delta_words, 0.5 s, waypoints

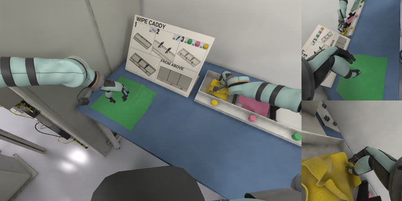R 399 544 506, 18 94 30, 15 -33 93, 0, tips 13 32 104, 20 45 106, 5 44 105. L -127 443 312, 0 100 0, -93 0 -38, 28, tips 13 -19 104, 20 -60 105, 6 -60 105. Base. Camera 576, 1 82 57, 100 -1 0

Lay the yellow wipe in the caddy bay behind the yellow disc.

R right 0 open 39t499482501i500520499m500521500 L right 0 tipaway 0 open 1t500500500i500500500m500500500
